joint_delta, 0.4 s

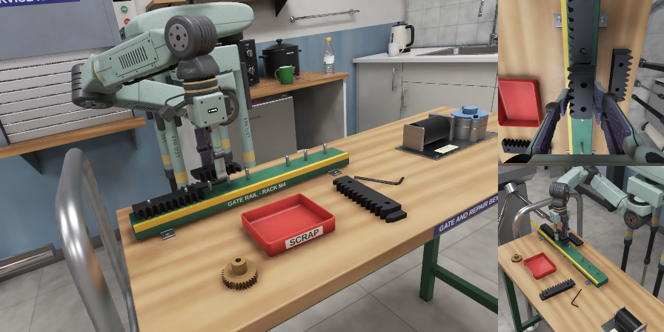R joints 84 109 -70 114 -65 99 125, 600 -156 949, 0 0 -100, -100 0 0, 38. Torso joints 576. Camera 1163 -331 1174, -85 37 -37, 45 88 -13

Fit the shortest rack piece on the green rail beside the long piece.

R499498496502496497500487
